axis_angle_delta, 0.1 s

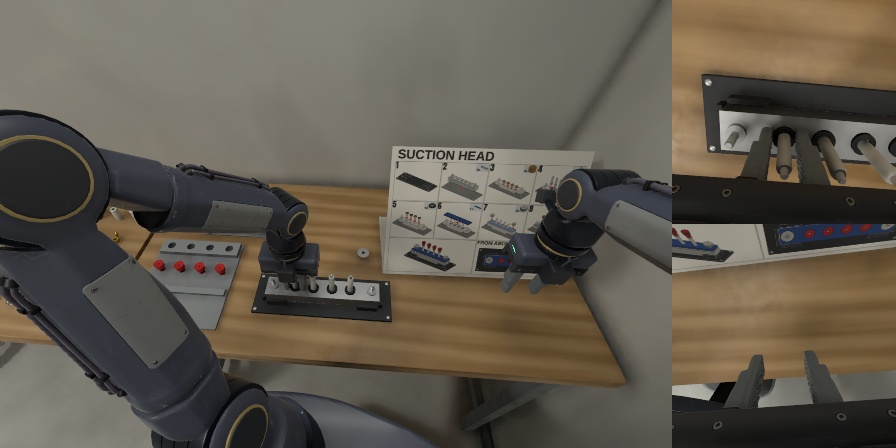R 438 -183 141, 0 0 -100, 29 -96 0, 40. L 343 237 47, 0 0 -100, 29 -96 0, 23. Base. Camera 46 28 632, 63 24 -74, 36 -93 0

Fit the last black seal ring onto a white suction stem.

right position: 0.0 0.0 0.0
left position: 0.1 0.0 -0.1; gripper: 3.8
